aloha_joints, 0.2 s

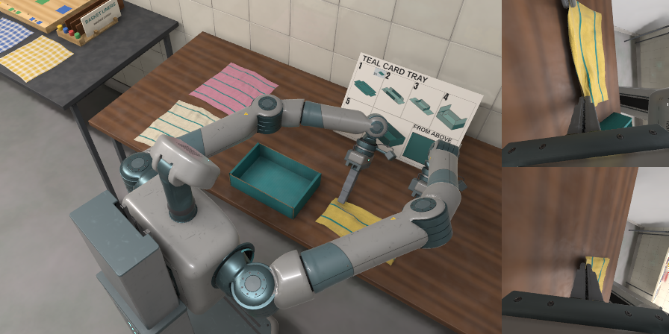R joints 104 28 -125 63 -55 110 -75, 601 -331 25, -62 -13 -77, -76 -16 64, 2. L joints 91 -5 -95 51 131 -101 -20, 556 -123 26, -62 -13 -77, -75 -16 64, 2. Torso joints 508. Base. Camera -228 -602 1257, 41 49 -77, 73 -68 -4
[1.587, -0.084, -1.661, 0.888, 2.281, -1.765, -0.347, 0.02, 1.819, 0.488, -2.183, 1.094, -0.953, 1.915, -1.304, 0.02, 0.508, 0.000, 0.000, 0.000]

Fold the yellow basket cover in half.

[1.580, -0.088, -1.659, 0.868, 2.281, -1.775, -0.361, 0.04, 1.811, 0.478, -2.183, 1.077, -0.955, 1.923, -1.311, 0.00, 0.508, 0.000, 0.000, 0.000]
